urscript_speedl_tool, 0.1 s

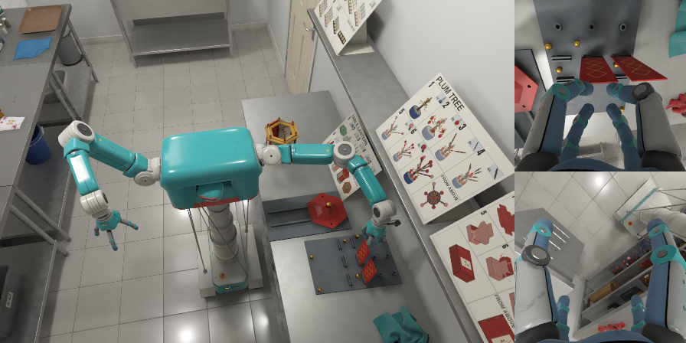R -540 1167 566, 0 100 0, 98 0 18, 126, tips 0 -73 123, 72 0 123, 0 72 123, -72 0 123. L 502 1347 612, 2 99 -13, 79 -9 -60, 26, tips 0 19 123, 20 0 123, 0 -20 123, -20 0 123. Base. Camera 2451, 0 81 59, 100 0 0

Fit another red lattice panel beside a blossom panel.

speedl(in_tool([0.000, 0.000, 0.000, 0.00, 0.00, 0.00]), a=5) # right
rq_move(0) # right
set_thumb([0.000, 0.000, 0.000]) # right
set_index([0.000, 0.000, 0.000]) # right
set_middle([0.000, 0.000, 0.000]) # right
set_ring([0.000, 0.000, 0.000]) # right
speedl(in_tool([-0.002, -0.008, 0.101, 0.00, 0.00, 0.00]), a=5) # left
rq_move(202) # left
set_thumb([0.000, 0.000, 0.000]) # left
set_index([0.000, 0.000, 0.000]) # left
set_middle([0.000, 0.000, 0.000]) # left
set_ring([0.000, 0.000, 0.000]) # left
set_base([0.000, 0.000, 0.00])
